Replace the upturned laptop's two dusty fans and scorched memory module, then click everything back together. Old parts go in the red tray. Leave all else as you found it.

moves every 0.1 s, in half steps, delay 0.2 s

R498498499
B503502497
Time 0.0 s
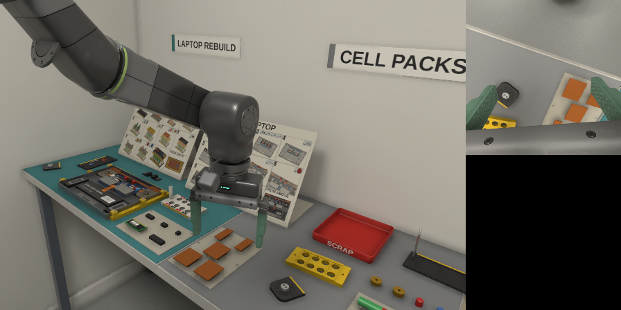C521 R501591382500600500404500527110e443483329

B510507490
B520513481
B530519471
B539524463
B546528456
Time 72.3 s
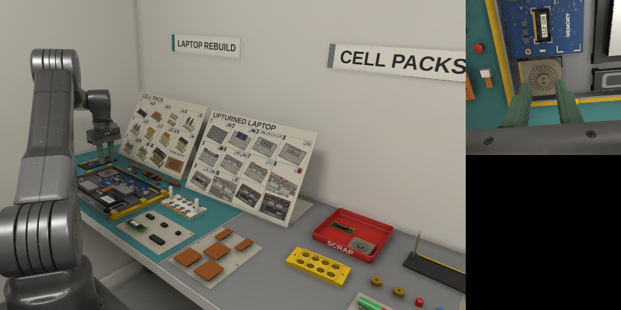C521 R385622543500600499436500423028e395526458

R501538498
R501528498
R500512497
hold
R500498497
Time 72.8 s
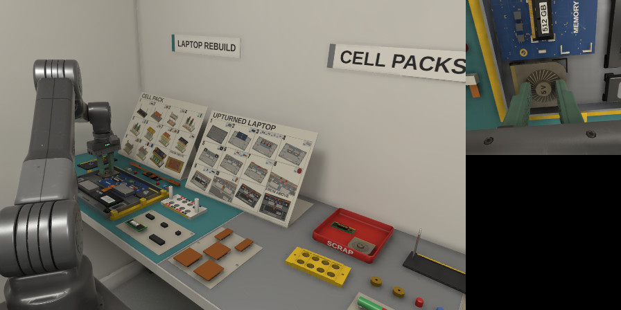C521 R384633544500600500436500423028e393533461

R500498497500500500472
hold
hold
hold
hold
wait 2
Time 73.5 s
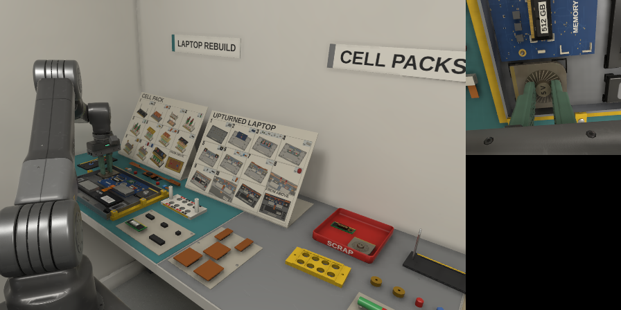C521 R383633544500600500436500423017e393533461

hold
R501482498
R502462497
R507440493
R516430487
R542448471
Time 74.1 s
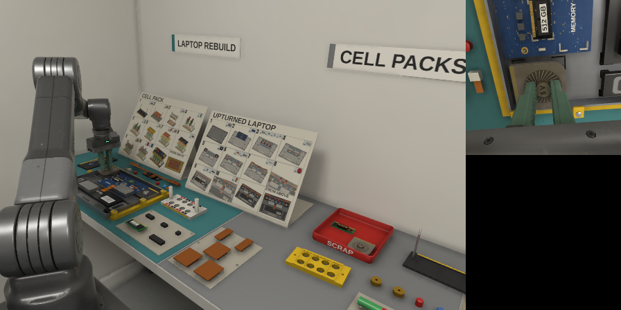C521 R384628544500600500436500423016e393531460

R568476455
R585492445
R590496441
R592498440
R592498440
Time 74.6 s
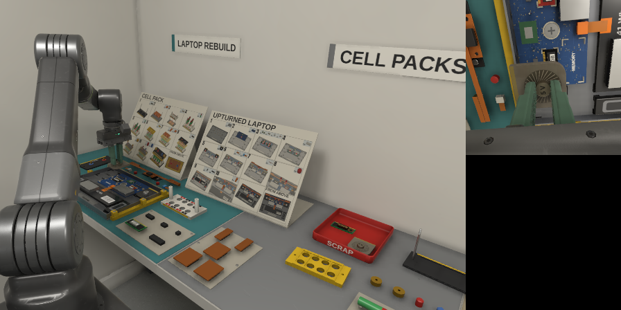C521 R400619534500600500436500423016e401517453

R592498440
R592498440
R592498440
R592498440
R592496440
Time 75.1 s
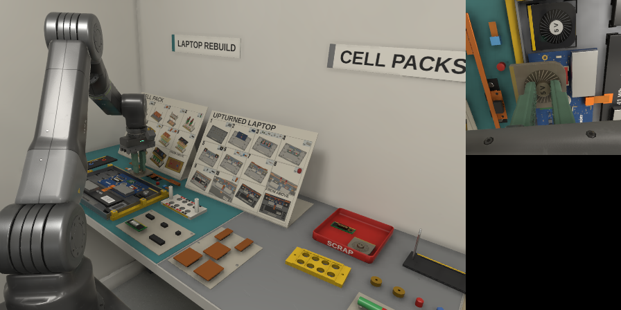C521 R425619518500600500436500423016e414506444

R592498440
R592498440
R592498440
R592498440
R592498440
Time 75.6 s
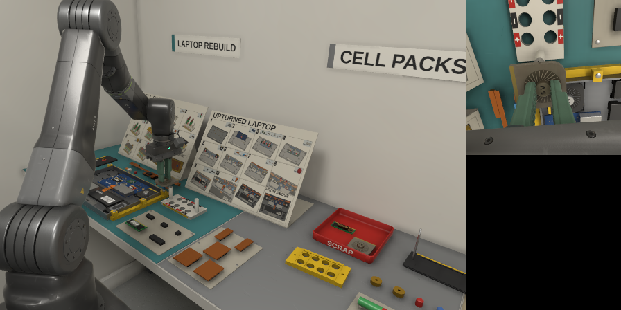C521 R450619502500600500436500423016e426499437

R592498440
R592498440
R592498440
R590498441
R590498441
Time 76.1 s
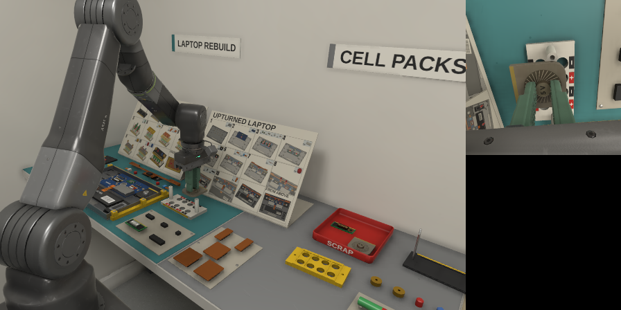C521 R475619485499600500436500423016e439496430

R592498440
R592498440
R590498441
R590500441
R590500441
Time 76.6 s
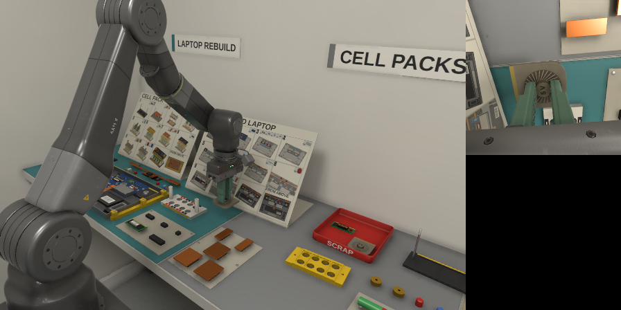C521 R500619469499600500436500423016e452496423

R590498441
R590498441
R590498441
R589498443
R588498452
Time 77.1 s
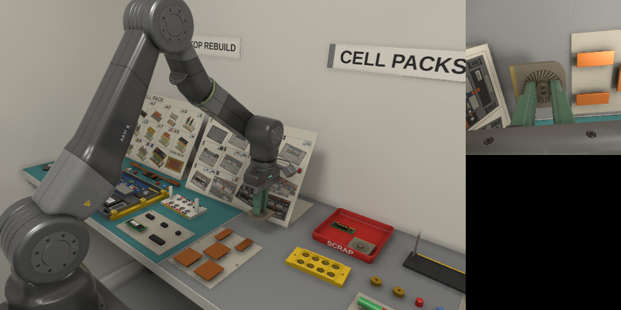C521 R525619453499600500436500423016e465498418

R583500463
R565498477
R549498490
R558498502
R577498508
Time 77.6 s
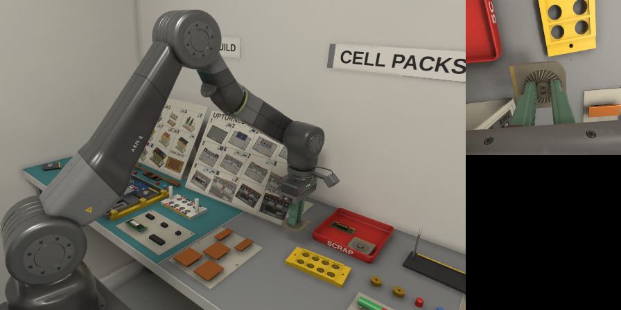C521 R548619443500600500436500423016e480505414

R588498521
R587498530
R566500527
R545502520
R534514517
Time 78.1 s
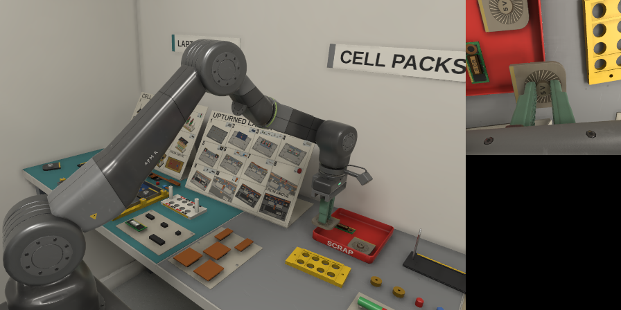C521 R569619448499600500436499423016e491516417

R532532518
R519552511
R505560503
R498548499
R497528498501500498512
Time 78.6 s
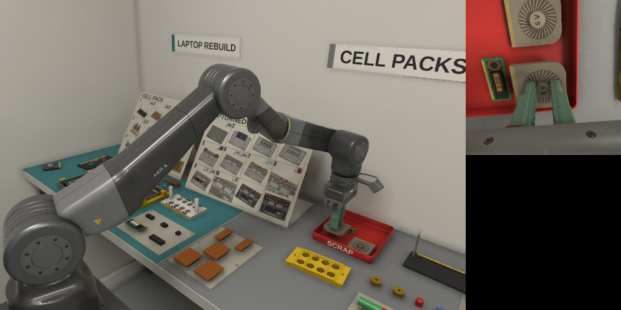C521 R577628452499600500436499423016e499528421

R496510499
hold
R497500500
hold
hold
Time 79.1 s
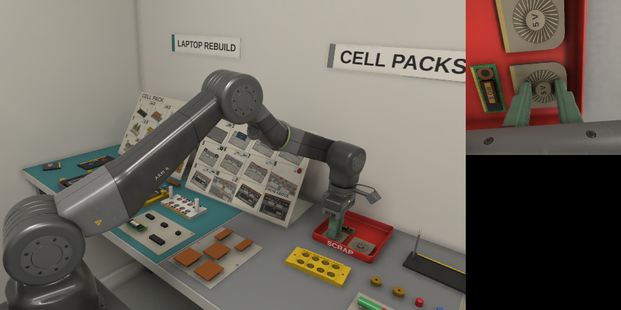C521 R577634452500600500436500423028e500531422

R498496499
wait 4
R497498500
R496498502
hold
hold
R497498500
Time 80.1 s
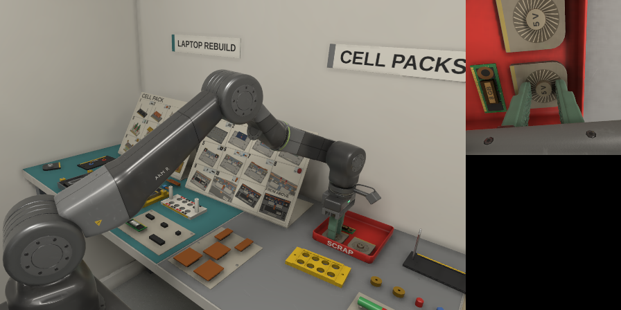C521 R577634452500600500436500423028e500531422

hold
R497494500
R498482499
R497464498
R492442497
R486428495500500500496
R475444490
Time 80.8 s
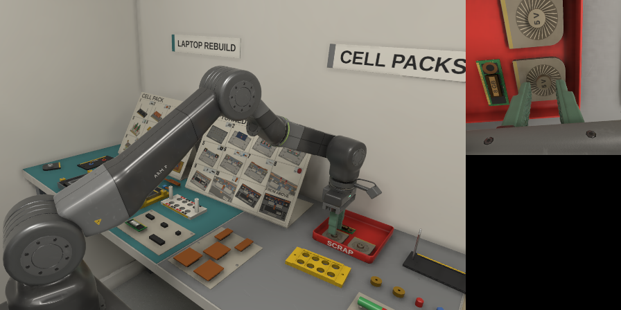C521 R576629452500600500436500423028e499529422

R466472483
R453490479
R441496476
R422498472
R406498470
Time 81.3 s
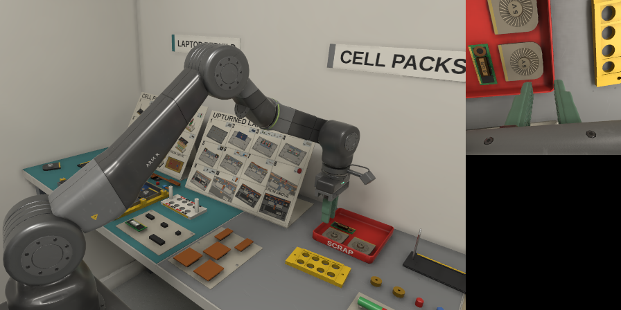C521 R566619447500600500436500423024e490515417

R395498482
R393498495
R392498507
R393498510
R391498511
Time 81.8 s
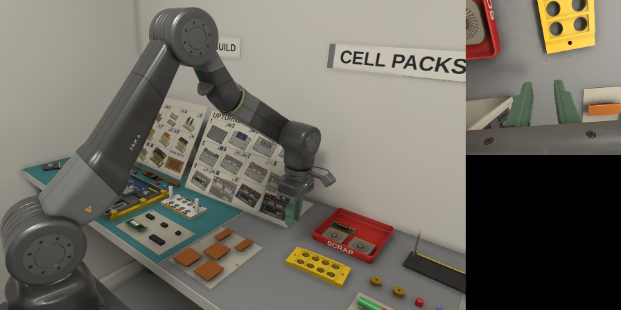C521 R541619444501600500436501423024e477503414

R391498511
R391500511
R393500510
R394498511
R393498513
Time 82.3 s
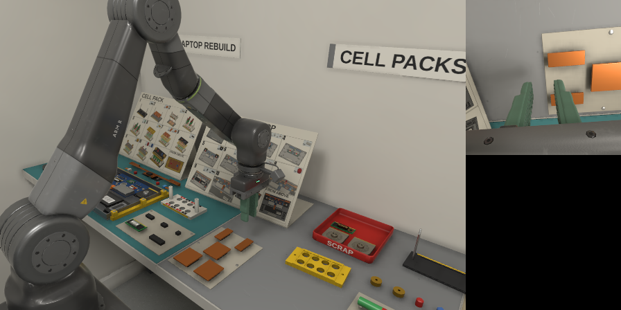C521 R512619447501600500436501423024e460493413

R393498513
R394498511
R393500510
R393500510
R394498511
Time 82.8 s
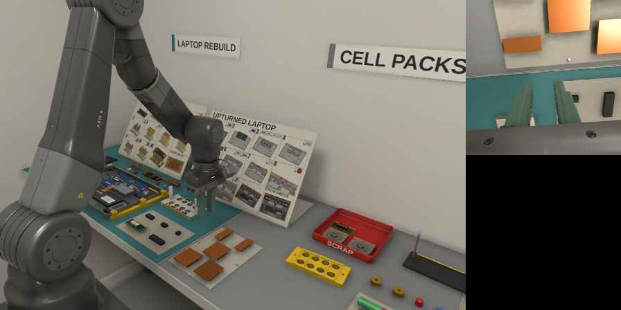C521 R483619451501600500436501423024e444488411

R394498511
R393500513
R394500511
R397498511
R404502511
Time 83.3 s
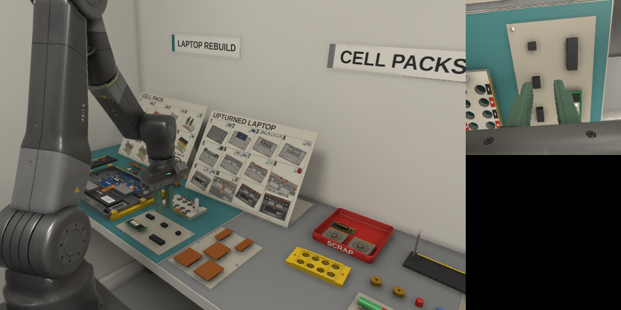C521 R454619455501600500436501423024e429484409

R430520509
R457538506
R480542503
R494536501
R501520498
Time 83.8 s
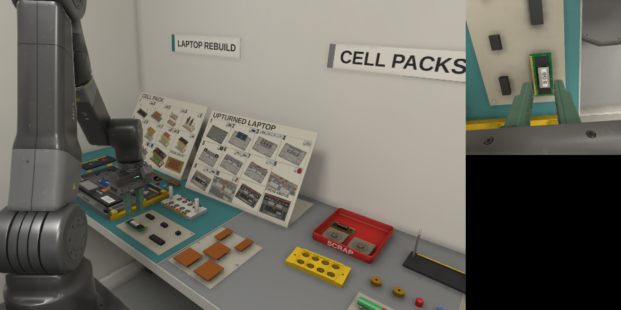C521 R434625457501600500436500423024e420485412

hold
hold
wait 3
R503500500
hold
hold
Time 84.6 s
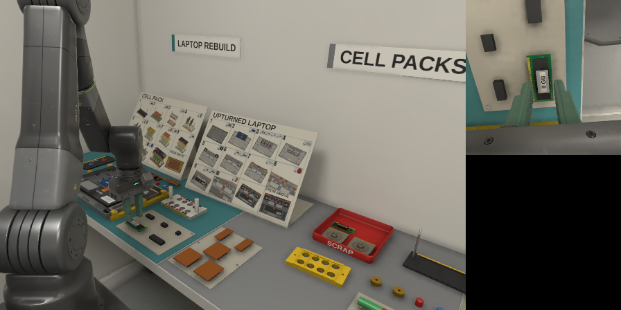C521 R434628457500600500436500423024e419487417

hold
R501508498
R501518498
R501522498
R500518497
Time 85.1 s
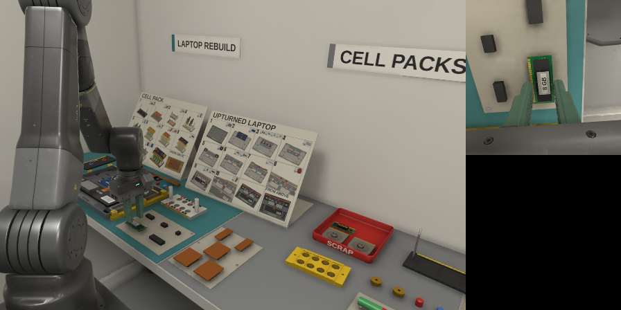C521 R435630457500600500436500423024e420489419

R500510497
hold
R501500498
R501500498500500500476
hold
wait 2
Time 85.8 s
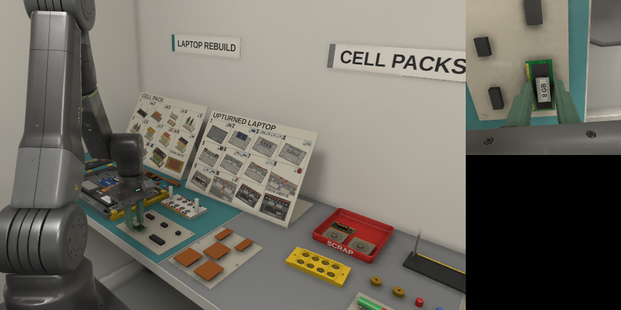C521 R435633457500600500436500423024e419490422

hold
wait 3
R500484500
R500466500
R496446502
R492434511
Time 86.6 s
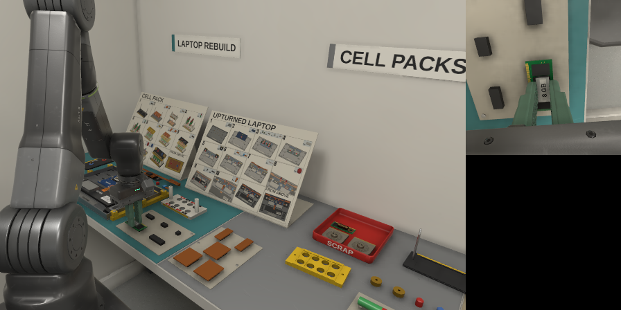C521 R435632457500600500436500423013e419489421

R477448535
R461474558
R450492575
R445498581
R444500586
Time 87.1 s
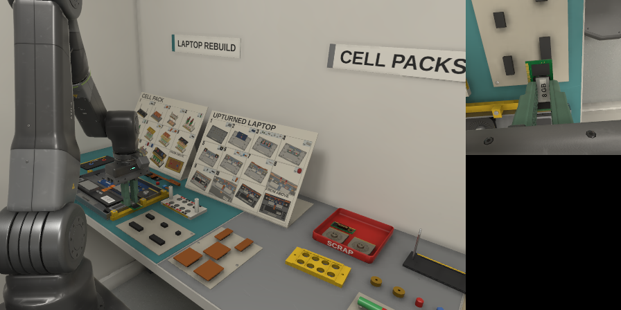C521 R430619465501600500436500423013e418485412

R444500586
R446498584
R444498583
R444500583
R444500583
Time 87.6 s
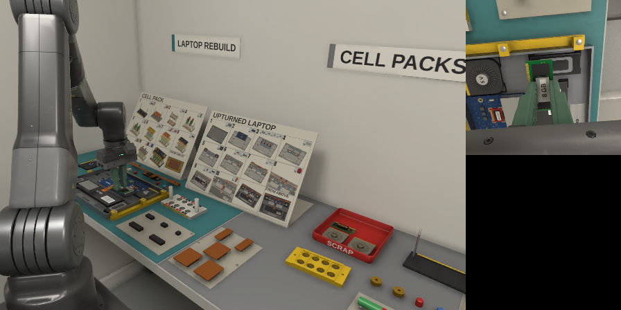C521 R414619488501600499436500423013e410493425

R446498584
R447498582
R449500579
R453506570
R465524549
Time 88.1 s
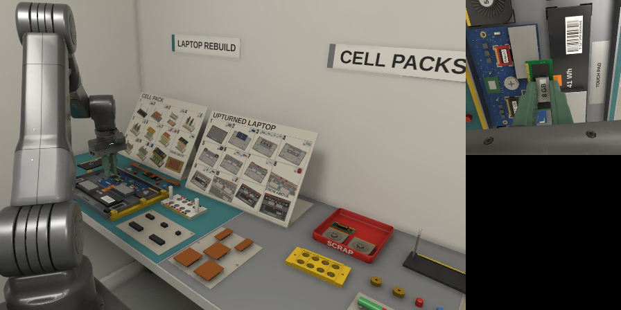C521 R399619512501600499436500423013e402503439

R482540526
R493540510
R499532502
R501518498
hold
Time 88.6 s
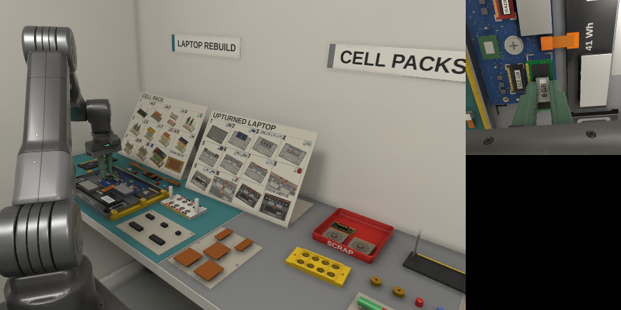C521 R391627524501600500436500423013e397514449

hold
hold
R500498497
hold
hold
R501498496
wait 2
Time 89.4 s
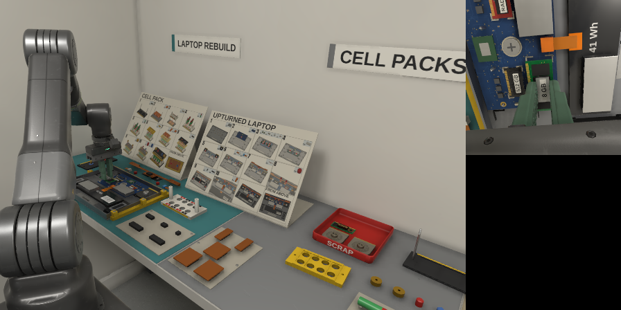C521 R391629524500600500436500423013e397515450

hold
R498506499
R498514499
R500518500
R501516498
R501518498
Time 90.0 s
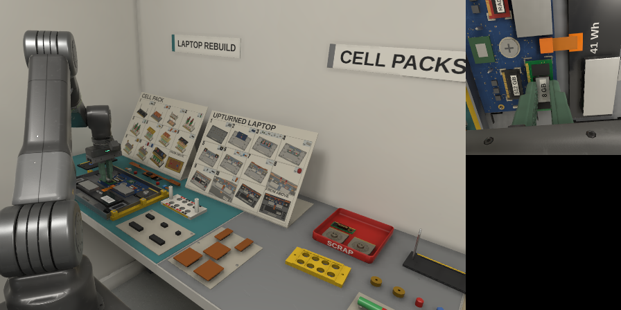C521 R391632524500600500436500423013e397516450

R500522497
R500530497
R500536497
R500538497499500502500
hold
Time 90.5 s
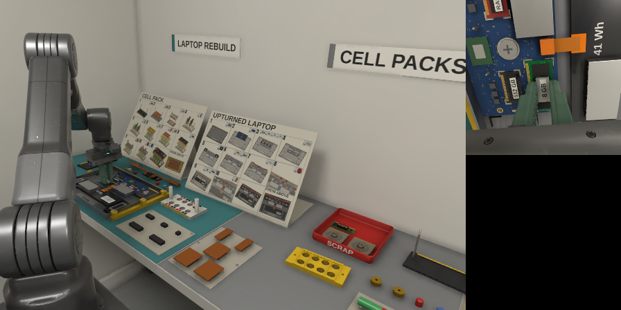C521 R391633524501600501436501423013e396517452

hold
R501526496
R501516496
R501506496
R500496497
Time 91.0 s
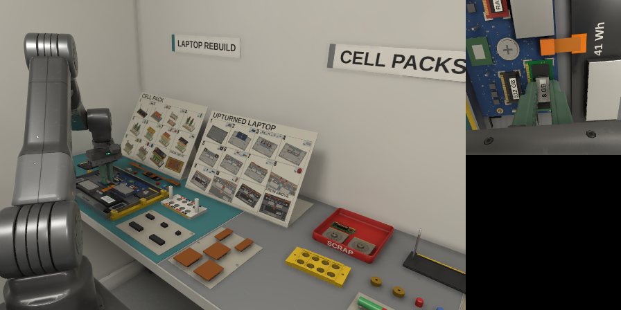C521 R391633524500600501436501423013e396517452

R500494497
hold
hold
R500494497500500500510
hold
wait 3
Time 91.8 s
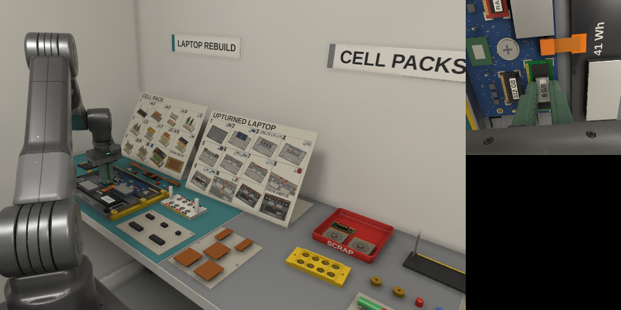C521 R391633524500600501436500423013e397517451

hold
hold
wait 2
R502488497
R502472497
R500452497
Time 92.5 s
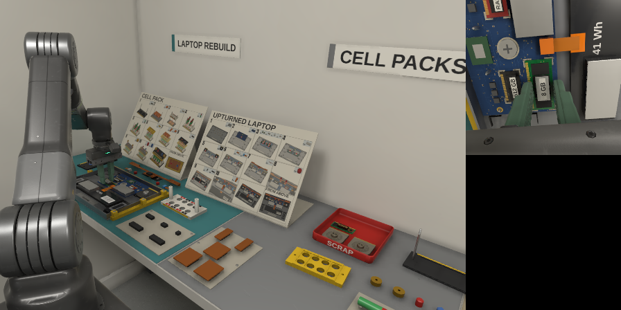C521 R391633524500600500436500423023e397516451

R500440497
R500446497
R501464498
R501482498
hold
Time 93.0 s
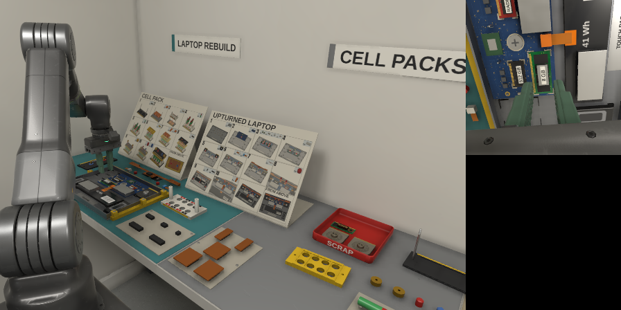C521 R391621524500600501436500423023e398511446

hold
hold
B499503500
B498514500
B497529500
B495543501
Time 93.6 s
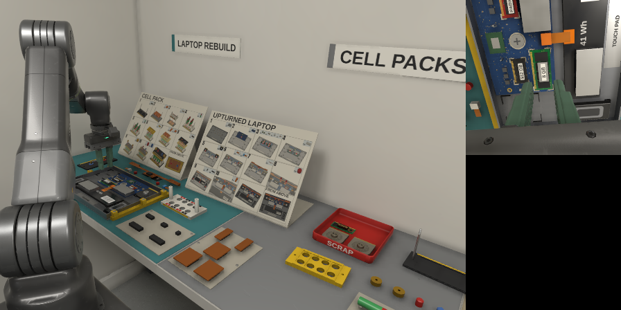C521 R391619524500600500436500423023e398510446

B494553501
B493557500
B493556500
B494550501
B495541501
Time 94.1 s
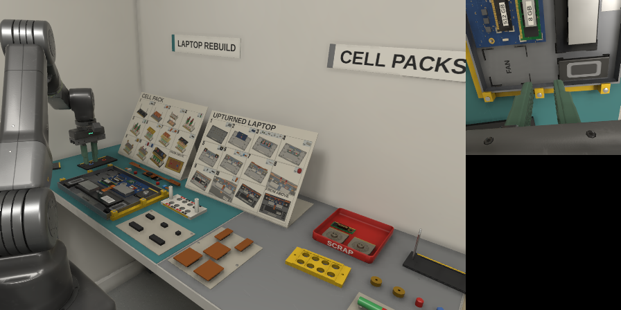C521 R370619537500600500436500423023e378511459

B497528500
B499513500
hold
hold
hold
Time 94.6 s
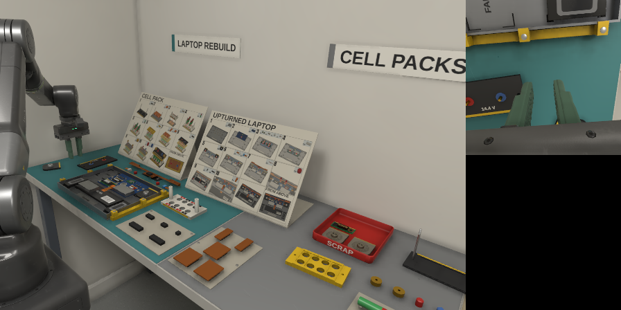C521 R354619548500600500436500423023e362510469

hold
hold
hold
hold
R486498502502504501505
